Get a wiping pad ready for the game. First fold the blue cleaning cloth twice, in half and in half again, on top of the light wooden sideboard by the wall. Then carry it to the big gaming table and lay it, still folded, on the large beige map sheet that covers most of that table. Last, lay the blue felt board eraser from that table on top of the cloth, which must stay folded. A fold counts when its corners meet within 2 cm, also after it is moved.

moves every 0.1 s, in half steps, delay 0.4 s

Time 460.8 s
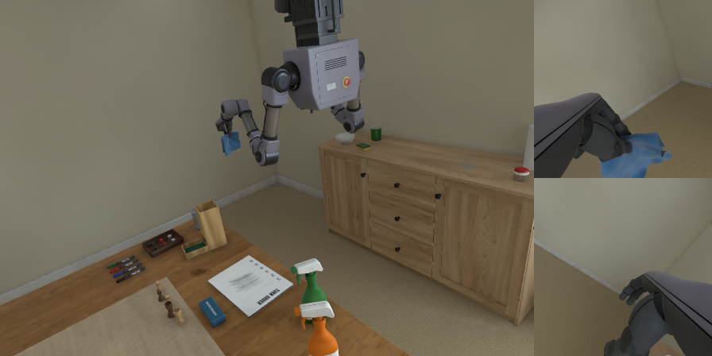C523 R543615780480597510445480581069t515505624i524589625m505589625r489540567l473538560e597626703 L427615701497598522555520419000t513463625i521448626m505450625r488457556l472460551e478626624

B508525527
B510532535
B512539542
B514546550
B515552557
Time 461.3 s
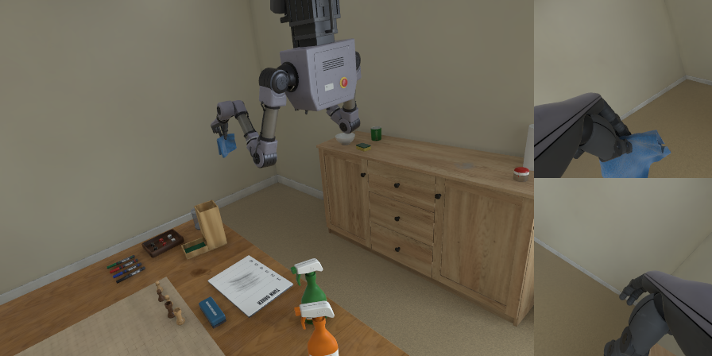C523 R532615778480597510441480579069t515505624i524589625m505589625r489540567l473538560e592626703 L420615694496598522559520421000t513463625i521448626m505450625r488457556l472460551e476626620

B516557562
B517562567
B518566570
B518566571
B519567573
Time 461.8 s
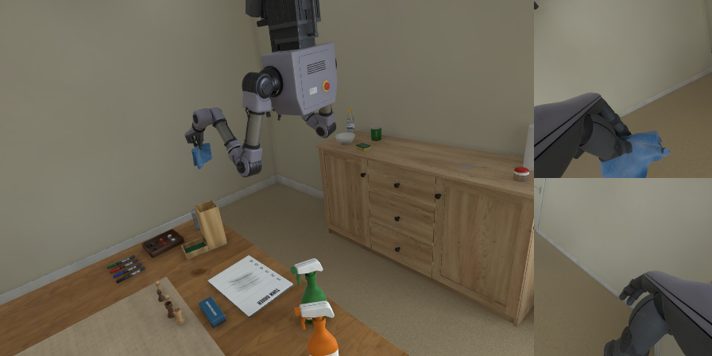C523 R485615763478597506428480567069t515505624i524589625m505589625r489540567l473538560e559626701 L389615661492598521571520433000t513463625i521448626m505450625r488457556l472460551e458626599

B519569575
B519569575
B518567572
B518566571
B517562567
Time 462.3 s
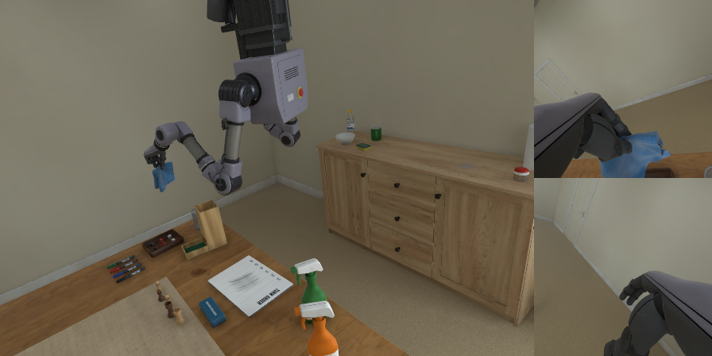C523 R420615726478598500413480546069t515505624i524589625m505589625r489540567l473538560e509626686 L355615602487598518587520454000t513463625i521448626m505450625r488457556l472460551e439626562

B516557563
B515553558
B514548552
B513541545
B510533537
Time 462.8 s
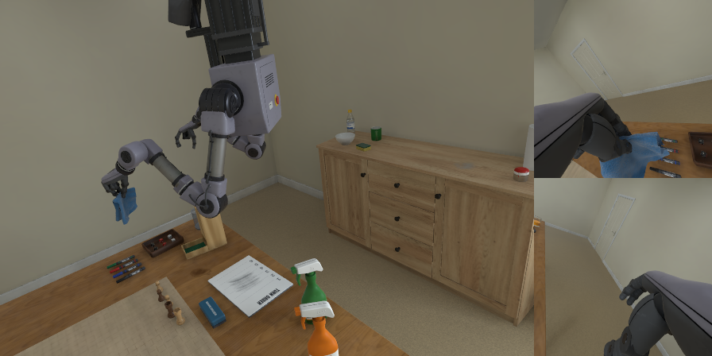C523 R369615674479598494404480521069t515505624i524589625m505589625r489540567l473538560e464626658 L338615537483598514596520479000t513463625i521448626m505450625r488457556l472460551e429626519

B508527530
B506519521
B504511512
hold
hold
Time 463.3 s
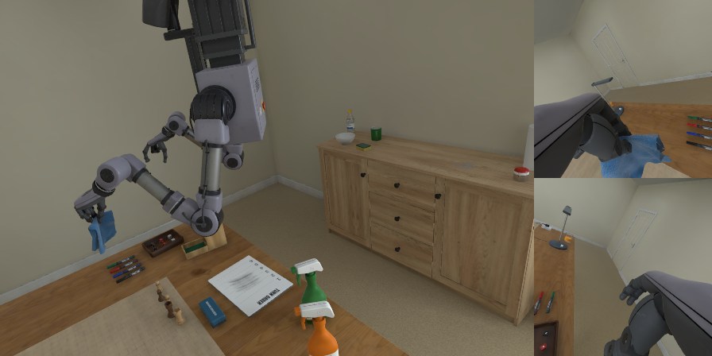C523 R343615633480597490402480504069t515505624i524589625m505589625r489540567l473538560e438626632 L336615493481598511598520495000t513463625i521448626m505450625r488457556l472460551e430626490

hold
hold
hold
hold
hold
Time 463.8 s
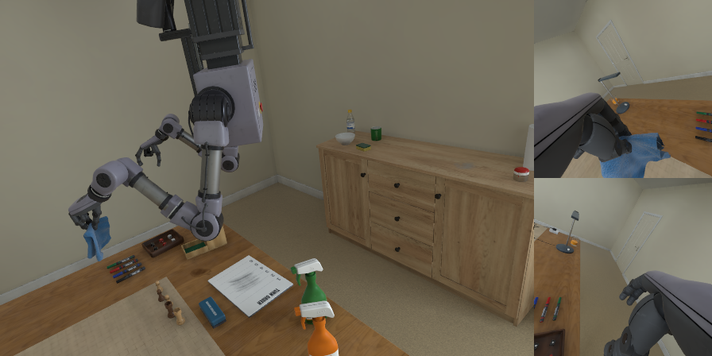C523 R340615626480597490402480501069t515505624i524589625m505589625r489540567l473538560e434626626 L337615486481598510598520498000t513463625i521448626m505450625r488457556l472460551e431626483

hold
hold
hold
hold
hold
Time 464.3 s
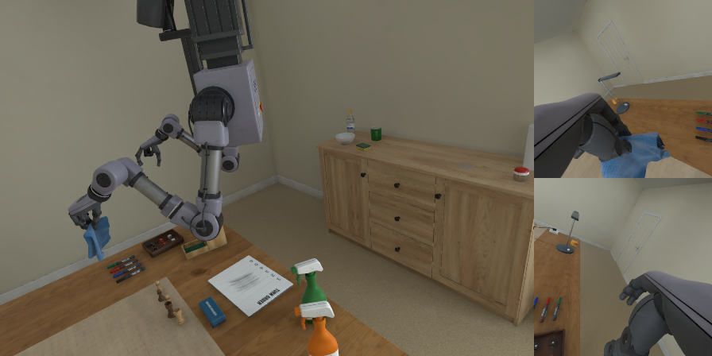C523 R339615626480597490402480501069t515505624i524589625m505589625r489540567l473538560e434626626 L337615486481598510598520498000t513463625i521448626m505450625r488457556l472460551e431626483

hold
hold
hold
hold
hold
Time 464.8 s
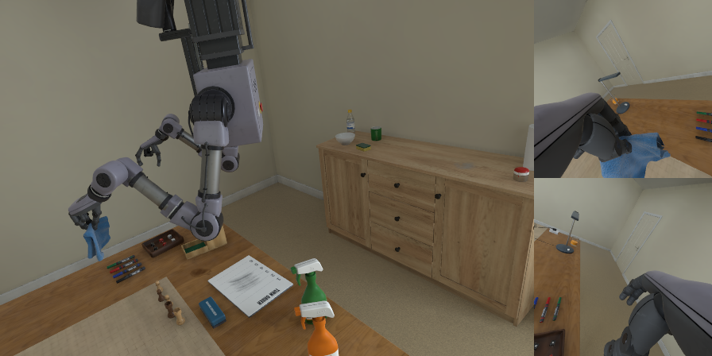C523 R339615626480597490402480501069t515505624i524589625m505589625r489540567l473538560e434626626 L337615486481598510598520498000t513463625i521448626m505450625r488457556l472460551e431626483

hold
L491524493500506502500
L479550486500514506500
L470572479497520508500
L464586477497524510500
L460592475497528510500
L458598470497528512500
L458596472497528512500
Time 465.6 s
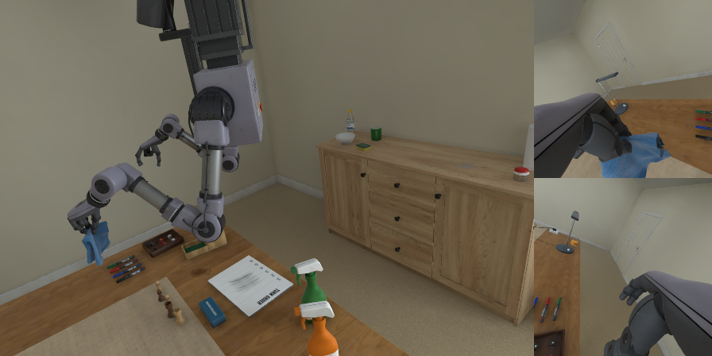C523 R339615626480597490402480501069t515505624i524589625m505589625r489540567l473538560e434626626 L335620485479597511598521494000t513463625i521448626m505450625r488457556l472460551e434626478

L460594475499526512500
L460594475499526512500
L464594477497526512500
L473590484501516514500
L485590491505508514500
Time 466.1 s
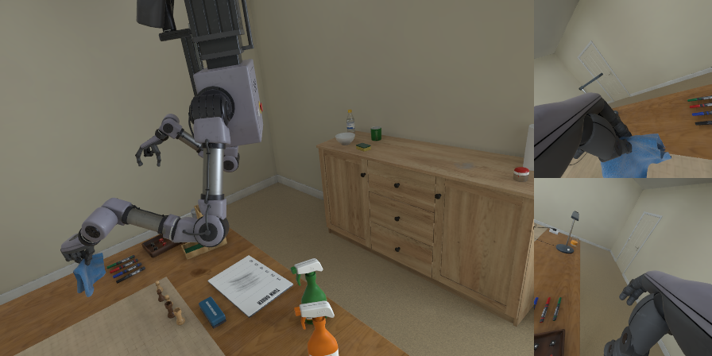C523 R339615626480597490402480501069t515505624i524589625m505589625r489540567l473538560e434626626 L324644478475596514591528469000t513463625i521448626m505450625r488457556l472460551e437623467

L505586492507502515500
L517584487507500515500
L540572475507498513500
L555558468507500511500
L561550467503500508500
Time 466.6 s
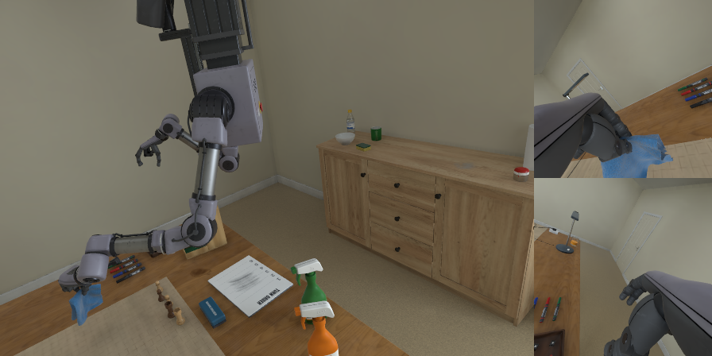C523 R339615626480597490402480501069t515505624i524589625m505589625r489540567l473538560e434626626 L316669473467592519580538454000t513463625i521448626m505450625r488457556l472460551e429620466

L557546467
L557544469
L555544468
L553542470
L550540472502502500500
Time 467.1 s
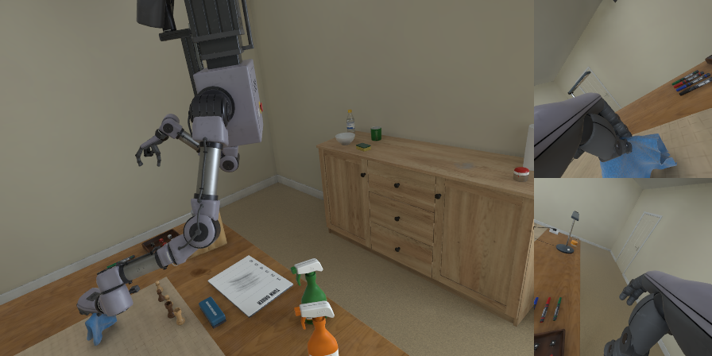C523 R339615626480597490402480501069t515505624i524589625m505589625r489540567l473538560e434626626 L326687467457587524576549457000t513463625i521448626m505450625r488457556l472460551e433619460

L546536474
L540532475502500502500
L540530477502500502500
L534524481502500502500
L519514490
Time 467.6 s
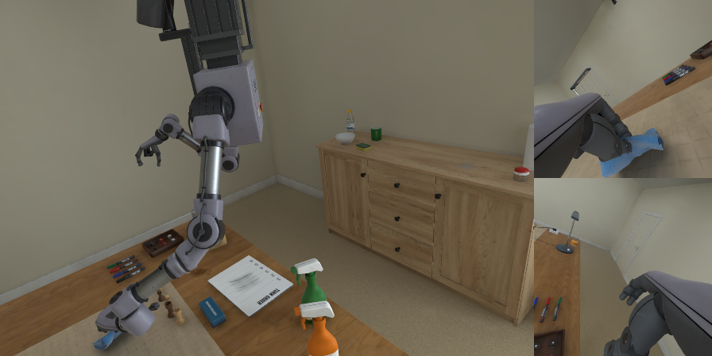C523 R340615626480597490402480501069t515505624i524589625m505589625r489540567l473538560e434626626 L341699459457587525575550457000t513463625i521448626m505450625r488457556l472460551e436617456

hold
hold
L500500500
Li498520491
Lt505474489i499511495m500507495r500501502l500500502
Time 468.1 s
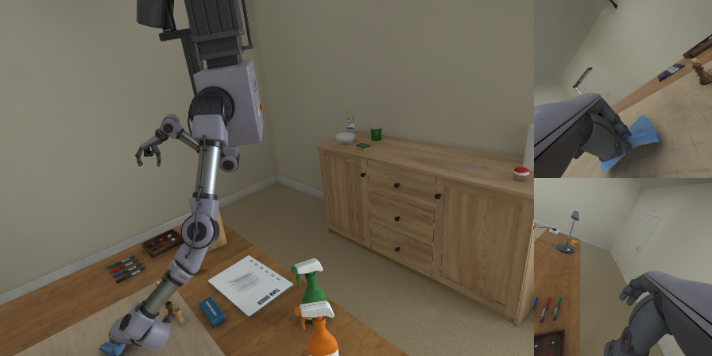C523 R339615626480597490402480501069t515505624i524589625m505589625r489540567l473538560e434626626 L350705454455585526574552458000t513463625i521448626m505450625r488457556l472460551e433616454

L500500500500500502500t503495496i500495499m500492499r500503506l501502505
Lt502511499i501486500m500484500r500502506l501503506
Lt502515500i502484499m500482501r500502507l500502507
Lt501516501i501485499m500486501r500501506
Lt500507500i501493499m500494500
Li500499500m500499500r500500502
L502498498500500498500i500500501
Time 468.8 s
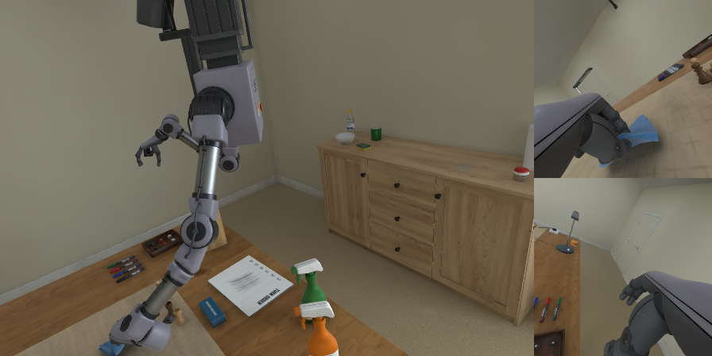C523 R339615626480597490402480501069t515505624i524589625m505589625r489540567l473538560e434626626 L350705454454585526574552458004t515462623i521443626m505442624r489459561l473462555e433616455

L506484495497500492500t500504500i500497500m500497500
L513466493491500487500t500502500i500498500m500498500
L515444493491500485500t500505500i500495500m500495500
L510428495491500485500t500507500i501493500m500493500
L506408497491500485500
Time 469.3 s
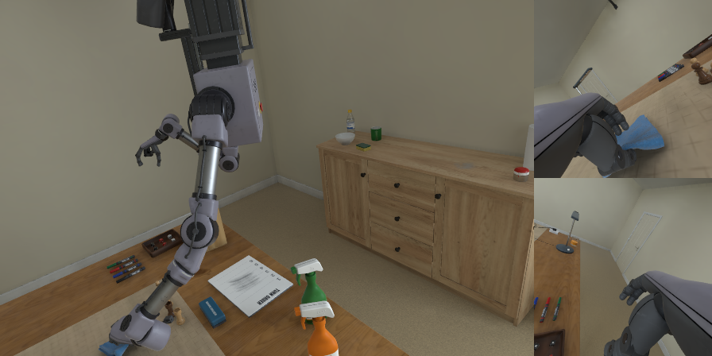C523 R339615626480597490402480501069t515505624i524589625m505589625r489540567l473538560e434626626 L350705454455585526574552458032t515476624i523430625m505430625r489460566l473463560e433616454

L510396501491498483500t500501500i500499500m500499500
L526414506493490485500t500502500i500499500m500499500
L545440514495482488500
L562472523499472490500t500505500i500495500m500495500
L572492526501466492500t500501500i500499500m500499500
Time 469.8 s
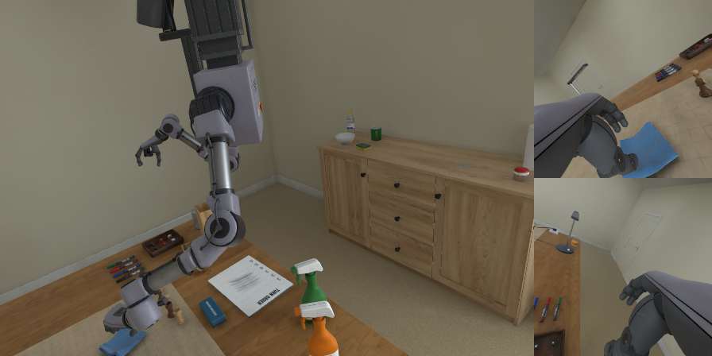C523 R339615626480597490402480501069t515505624i524589625m505589625r489540567l473538560e434626626 L354689451467593519580538454047t515484624i523422625m505422625r489460566l473463560e454611445

L578506527500464494500t500504500i500496500m500496500
L580510525500464494500t500501500i500499500m500499500
L582512527500464494500t500505500i500496500m500496500
L582512527500464494500t500501500i500499500m500499500
L580512525501464492500t500504500i500496500m500496500
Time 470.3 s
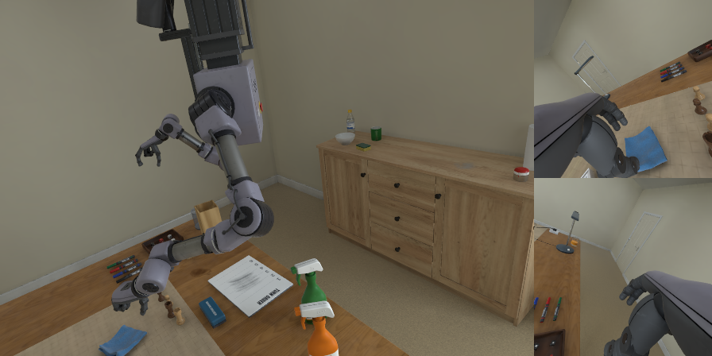C523 R339615626480597490402480501069t515505624i524589625m505589625r489540567l473538560e434626626 L365676454475596510590527466052t515487624i524420625m505419625r489460566l473463560e475604442

L582512525501462492500t500501500i500499500m500499500
L580510525500462494500t500504500i500496500m500496500
L580510525499464494500t500501500i500499500m500499500
L578510525499466492500t500504500i500496500m500496500
L576508524500466494500t500501500i500499500m500499500
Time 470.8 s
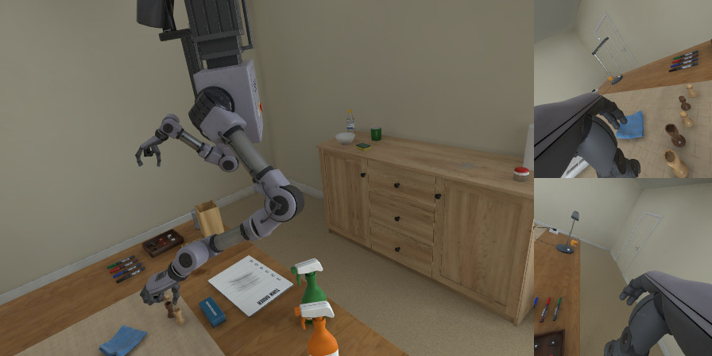C523 R339615626480597490402480501069t515505624i524589625m505589625r489540567l473538560e434626626 L388678462479598503598521500059t515490624i524416625m505416625r489460566l473463560e496604459

L578508525500464494500t500504500i500496500m500496500
L576510522500466494500t500501500i500499500m500499500
L561508519500474494500t500504500i500496500m500496500
L545506514500480494500t500504500i500496500m500496500
L524502506
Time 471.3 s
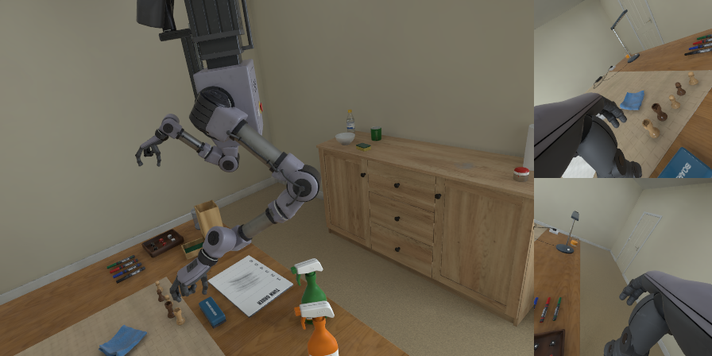C523 R339615626480597490402480501069t515505624i524589625m505589625r489540567l473538560e434626626 L410680468486599497593515533067t515494624i524412625m505412625r489460566l473463560e512600479

hold
L500500498500500500500
hold
hold
L489528507502500496500
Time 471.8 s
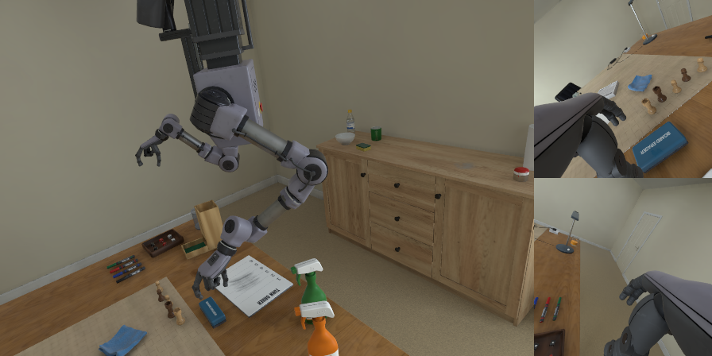C523 R339615626480597490402480501069t515505624i524589625m505589625r489540567l473538560e434626626 L424682473491599494584510553077t515499624i525407626m505407625r489460566l473463560e518595492

L477556512505498492500
L466572517507498491500
L469572515507500491500
L477566512507500493500
L485554507504500494500
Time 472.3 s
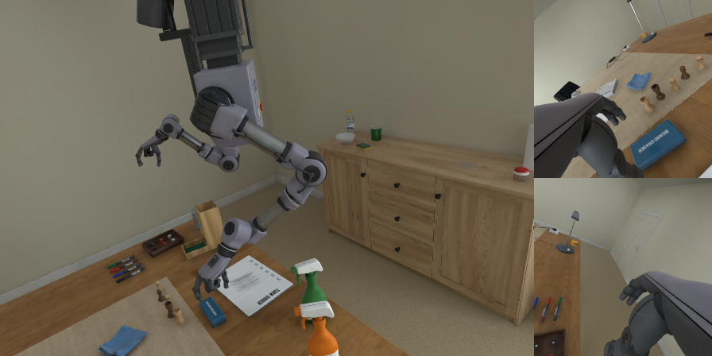C523 R340615626480597490402480501069t515505624i524589625m505589625r489540567l473538560e434626626 L423686473493600495584508553078t515499624i525407625m505407625r489460566l473463560e517596493

L494546503
L498540502
L502524500
hold
hold
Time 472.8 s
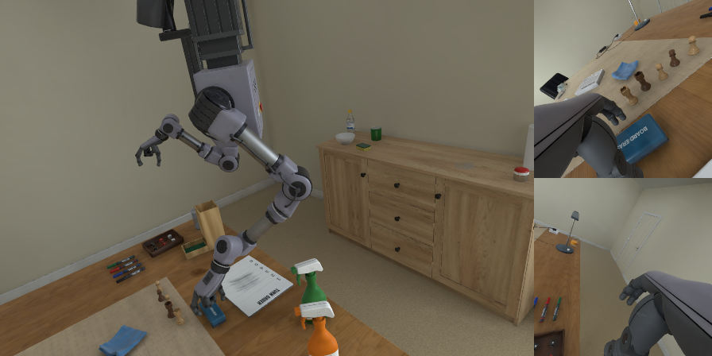C523 R339615626480597490402480501069t515505624i524589625m505589625r489540567l473538560e434626626 L417703477500600500584500554078t515499624i525407625m505407625r489460566l473463560e505609497

L500500500t500497500i500501500m500502500
Lt500494500i500505500m500505500
Lt500494500m500505500
Lt500494500i500505500m500505500
Lt500495500i500505500m500505500
Lt500495500i500505500m500505500
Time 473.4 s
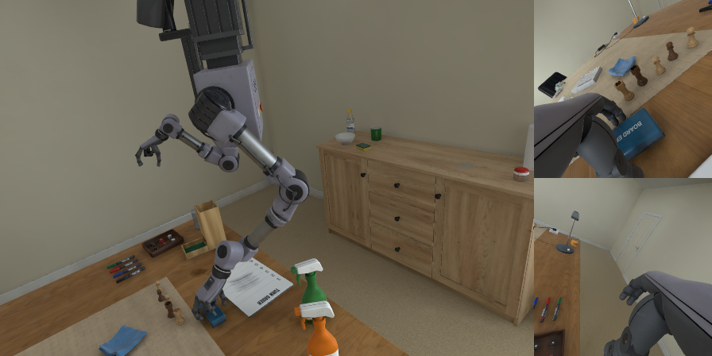C523 R339615626480597490402480501069t515505624i524589625m505589625r489540567l473538560e434626626 L417707477500600500584500554076t515498624i525407625m505407625r489460566l473463560e503611496

Lt500495500i500505500m500505500
Lt500495500i500505500m500505500
Lt500496500i500505500m500505500
Lt500496500i500505500m500505500
Lt500496500i500505500m500505500
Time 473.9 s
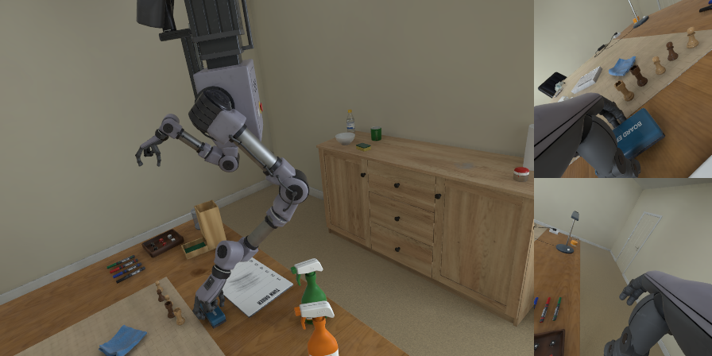C523 R339615626480597490402480501069t515505624i524589625m505589625r489540567l473538560e434626626 L417707477500600500584500554059t515490624i524416625m505416625r489460566l473463560e503611496

Lt500501500i500501500m500501500
Lt501492499i500503499m500503499r500500499l500500499
Lt501483498i500507499m500506498r500500497l500500497
Lt502477496i499510499m500509498
Lm500509498r500500497
Lt501478496i499512499m500511498r500500497l500500498
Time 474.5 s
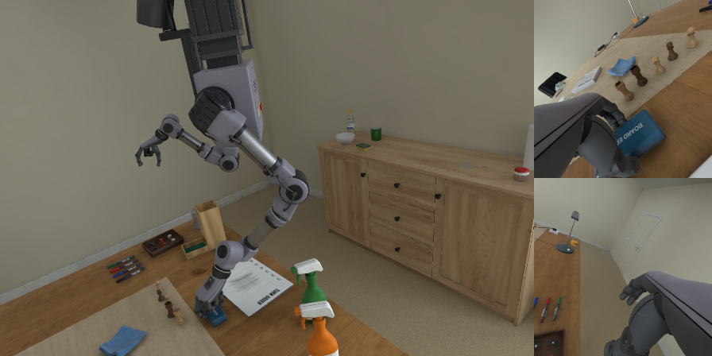C523 R339615626480597490402480501069t515505624i524589625m505589625r489540567l473538560e434626626 L417707477500600500584500554050t515487624i523422626m505422625r489460566l473463560e503611496

Li499512498r500500497l500500498
Lr500500497l500500498
L500496500t502478496r500500497l500500498
L500474500
L500450500m500511497r500499497l500499498
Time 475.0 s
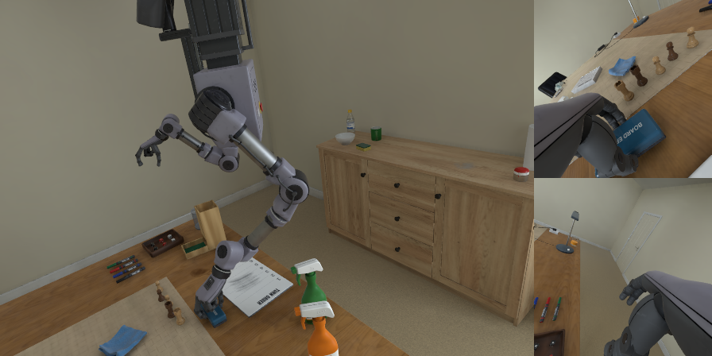C523 R339615626480597490402480501069t515505624i524589625m505589625r489540567l473538560e434626626 L417707477500600500584500554047t515484624i523422626m505422625r489460562l473463556e503611496

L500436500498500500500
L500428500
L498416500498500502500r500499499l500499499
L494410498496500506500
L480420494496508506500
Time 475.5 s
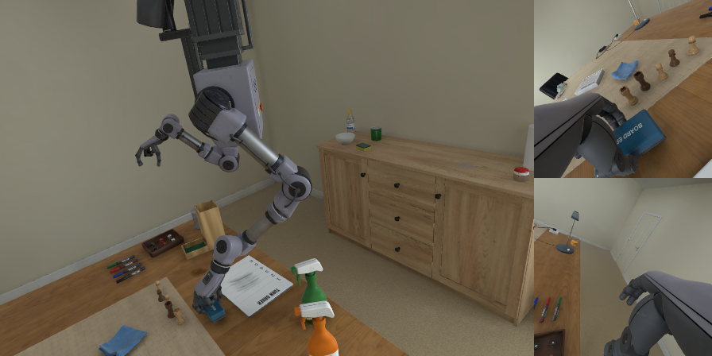C523 R339615626480597490402480501069t515505624i524589625m505589625r489540567l473538560e434626626 L417700477500600500584500554047t514484624i523422625m505422625r488460558l473462553e505609497

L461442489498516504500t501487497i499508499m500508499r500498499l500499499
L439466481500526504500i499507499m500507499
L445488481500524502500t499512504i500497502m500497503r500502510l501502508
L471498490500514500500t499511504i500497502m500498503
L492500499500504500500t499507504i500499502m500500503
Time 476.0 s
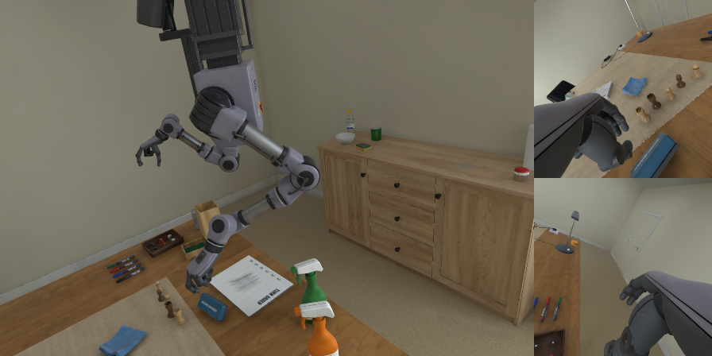C523 R340615626480597490402480501069t515505624i524589625m505589625r489540567l473538560e434626626 L414679476497600498586504550015t516463621i522433624m505433622r488458556l472461552e512603500

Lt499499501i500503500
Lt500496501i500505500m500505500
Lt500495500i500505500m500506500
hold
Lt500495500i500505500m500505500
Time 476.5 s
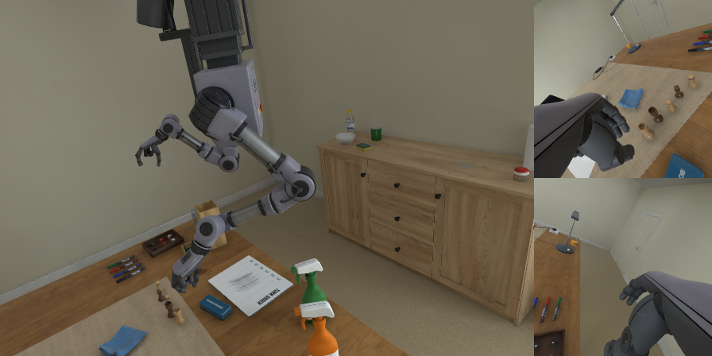C523 R339615626480597490402480501069t515505624i524589625m505589625r489540567l473538560e434626626 L405676473495600498592505538019t515469624i522435625m505435625r489460566l473463559e508606490

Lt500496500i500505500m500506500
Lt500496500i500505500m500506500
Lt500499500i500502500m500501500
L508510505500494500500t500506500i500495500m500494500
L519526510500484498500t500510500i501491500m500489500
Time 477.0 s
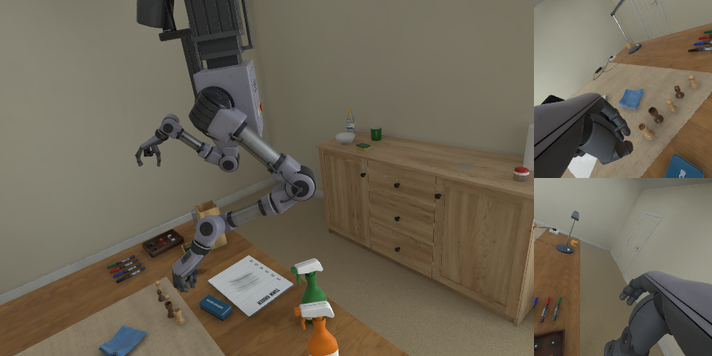C523 R339615626480597490402480501069t515505624i524589625m505589625r489540567l473538560e434626626 L405676473495600498592505538005t515463625i521442625m505443626r489460566l473463560e508606490

L527536516502476498500t500512500i501489500m500488500
L527536516502474498500t500512500i501489500m500488500
L527534516500476498500t500512500i501489500m500489500
L527536516500476498500t500512500i501489500m500489500
L527538516500476500500t500512500i501489500m500489500
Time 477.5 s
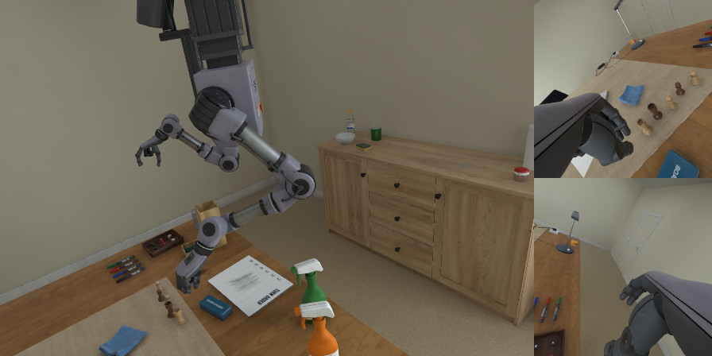C523 R339615626480597490402480501069t515505624i524589625m505589625r489540567l473538560e434626626 L408680474496600498589504545013t515467625i522439625m505439626r489460566l473463560e508606494

L527536514500476500500t500512500i501489500m500489500
L525534514502478498500t500512500i501489500m500489500
L523532514502478498500t500511500i501489500m500489500
L515522509500484500500
L508510505500494500500
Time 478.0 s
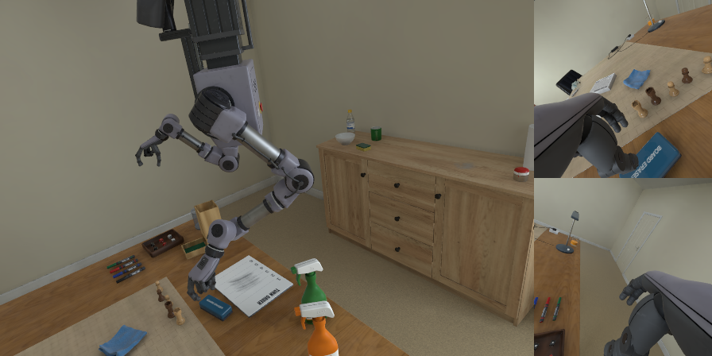C523 R339615626480597490402480501069t515505624i524589625m505589625r489540567l473538560e434626626 L415689479497600498576503564048t515485625i523422625m505421626r489460566l473463560e508607505

L502502500
hold
hold
hold
L500518500502496498500
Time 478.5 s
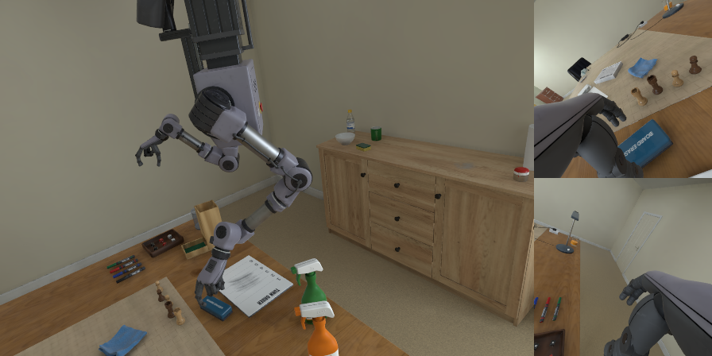C523 R339615626480597490402480501069t515505624i524589625m505589625r489540567l473538560e434626626 L419695481498600498567502574073t515497625i525409625m505409626r489460566l473463560e507607510

L500538500502492496500
L500544500502492498500
L500538500502494498500
L502536500
L498530500500498500500
L500518500
